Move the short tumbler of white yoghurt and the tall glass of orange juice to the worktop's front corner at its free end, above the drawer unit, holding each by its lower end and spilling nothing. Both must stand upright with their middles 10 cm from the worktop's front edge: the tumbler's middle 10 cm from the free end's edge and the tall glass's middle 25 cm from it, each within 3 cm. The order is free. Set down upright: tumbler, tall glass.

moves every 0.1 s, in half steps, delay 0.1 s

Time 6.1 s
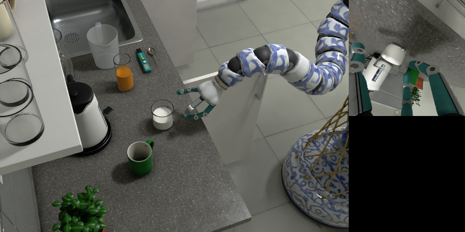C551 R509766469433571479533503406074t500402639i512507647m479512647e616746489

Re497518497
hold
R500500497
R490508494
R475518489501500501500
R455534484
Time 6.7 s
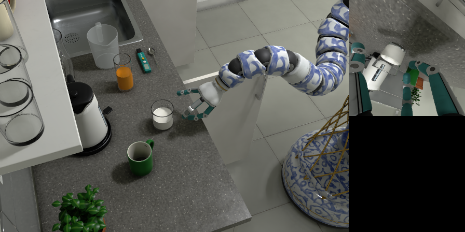C551 R508766468432571479533503406074t500402639i512507647m479512647e614747489

R441544479
R437544481
R441540485
R451528492
R461518495
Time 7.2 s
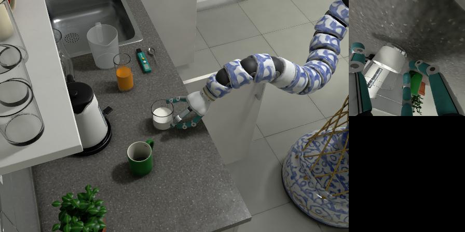C551 R497775465432571480533504406074t500402639i512507647m479512647e603752494

hold
R489502501
hold
hold
hold
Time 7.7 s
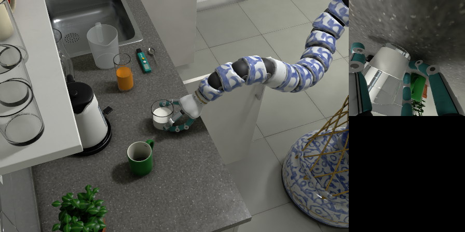C551 R493777464432570479533504406074t500402639i512507647m479512647e600752496

Rt500515506
Rt500518508
Rt500518508
Rt500518505
Rt500514503
Rt500512501
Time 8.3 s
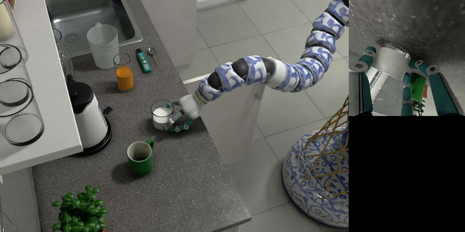C551 R493777465432570479533504406059t500425648i512507647m479512647e600752496

Rt500513501
Rt500515501i501497500
Rt500518500i501494499
Rt500520500i502490499m500496499
Rt500523500i502486498m501494499
